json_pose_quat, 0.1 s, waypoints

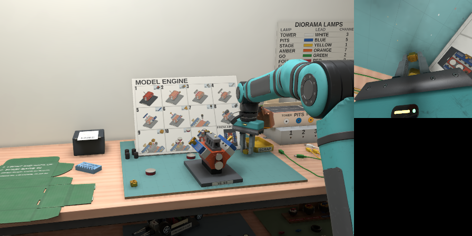R 834 217 29, 0 0 -100, 54 84 0, 25. Camera -433 289 473, 96 15 -24, 15 -99 -1
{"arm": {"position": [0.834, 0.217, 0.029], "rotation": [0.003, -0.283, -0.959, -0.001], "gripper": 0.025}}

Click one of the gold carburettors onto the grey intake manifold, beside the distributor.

{"arm": {"position": [0.819, 0.228, 0.068], "rotation": [0.002, -0.283, -0.959, -0.002], "gripper": 0.016}}
